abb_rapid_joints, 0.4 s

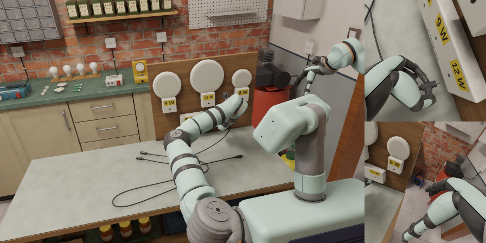R joints 141 92 -83 105 -106 94 -142, 527 -244 278, 8 37 -93, 98 -21 0, 81, tips 13 -10 103, 18 89 104, 3 90 105. L joints 111 34 -70 78 -144 102 -27, 680 -21 74, 64 -54 -54, 0 -71 70, 3, tips 14 -26 91, 16 -45 93, 5 -38 52. Torso joints 121. Base. Camera -265 355 677, 85 -15 -50, -21 -98 -6
T_ROB_R: MoveAbsJ [141.4,92.2,-82.6,104.6,-105.8,94.2,-142.1], vmax, fine, tool0;
T_ROB_R: g_MoveTo 80.6;
T_ROB_R: Set_thumb [12.6,-10.3,103.3];
T_ROB_R: Set_index [17.8,89.0,104.3];
T_ROB_R: Set_middle [3.4,89.6,105.3];
T_ROB_L: MoveAbsJ [111.2,33.7,-69.9,77.6,-144.2,101.9,-26.8], vmax, fine, tool0;
T_ROB_L: g_MoveTo 2.6;
T_ROB_L: Set_thumb [14.3,-26.3,90.7];
T_ROB_L: Set_index [16.4,-45.0,92.6];
T_ROB_L: Set_middle [5.3,-37.9,52.3];
Set_torso [121.3];
Set_base [0.0,0.0,0.0];

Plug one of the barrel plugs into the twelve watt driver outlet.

T_ROB_L: MoveAbsJ [111.3,31.7,-70.3,72.0,-144.3,100.6,-27.4], vmax, fine, tool0;
T_ROB_L: g_MoveTo 0.0;
T_ROB_L: Set_thumb [16.1,-34.6,87.5];
T_ROB_L: Set_index [17.6,-35.1,85.5];
T_ROB_L: Set_middle [5.3,-38.0,52.3];
